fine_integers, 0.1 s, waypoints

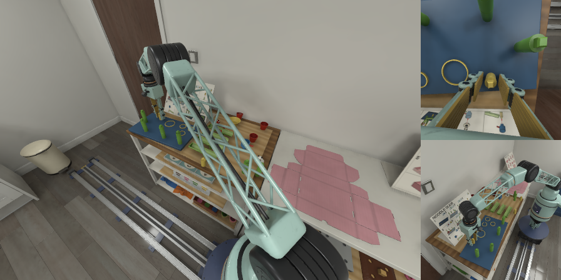R 1054 232 65, 0 -1 -100, 84 54 0, 43. Base. Head -20 43. Camera 58 182 666, 69 -25 -68, -34 -94 0
105446,23193,6525,15020,27576,-97,4348,0,0,0,-3478,7521

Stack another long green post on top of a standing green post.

105455,23196,6567,14909,27659,36,4352,47,31,5,-3601,7521
